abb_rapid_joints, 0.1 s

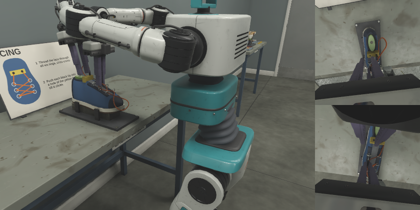R joints 103 -7 -92 70 -81 90 -102, 455 103 1021, 6 1 -100, -3 -100 -1, 7. L joints 101 9 -90 46 105 -109 -142, 542 106 1056, -23 0 -97, -2 -100 0, 28. Torso joints 377. Base. Camera -226 812 1301, 46 -81 -37, -86 -50 1
T_ROB_R: MoveAbsJ [102.5,-6.8,-91.7,69.5,-80.6,90.3,-102.3], vmax, fine, tool0;
T_ROB_R: g_MoveTo 6.6;
T_ROB_L: MoveAbsJ [101.1,8.9,-90.4,45.7,105.2,-109.1,-142.0], vmax, fine, tool0;
T_ROB_L: g_MoveTo 27.9;
Set_torso [376.6];
Set_base [0.0,0.0,0.0];

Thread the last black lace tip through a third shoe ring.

T_ROB_R: MoveAbsJ [102.5,-6.7,-91.8,69.5,-80.8,90.2,-102.3], vmax, fine, tool0;
T_ROB_R: g_MoveTo 0.0;
T_ROB_L: MoveAbsJ [101.2,9.0,-90.4,46.0,105.2,-109.0,-141.9], vmax, fine, tool0;
Set_base [0.1,-0.1,0.0];
